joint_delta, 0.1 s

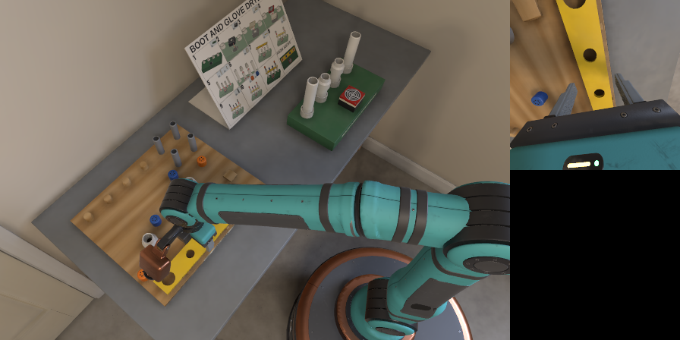R joints -39 0 114 0 66 -67, 503 354 64, -1 0 -100, -96 -27 1, 70. Base. Camera 156 432 989, 40 -30 -87, -60 -80 0

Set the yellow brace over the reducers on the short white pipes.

R500504511500485500500 B500500500
